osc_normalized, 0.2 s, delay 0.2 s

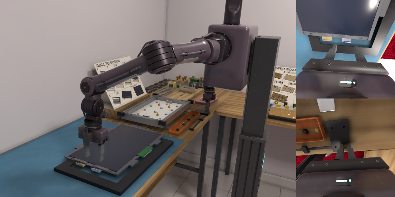R 240 -445 -5, 0 0 -100, 0 -100 0, 12. L 411 530 57, 0 0 -100, -100 0 0, 56. Base. Camera -223 1308 604, 44 -85 -29, -88 -47 3

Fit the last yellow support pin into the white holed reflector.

[0.025, 0.025, 0.192, 0.000, 0.000, 0.000, 1.00, 0.000, 0.000, 0.000, 0.000, 0.000, 0.000, -0.02, 0.000, 0.000, 0.000]
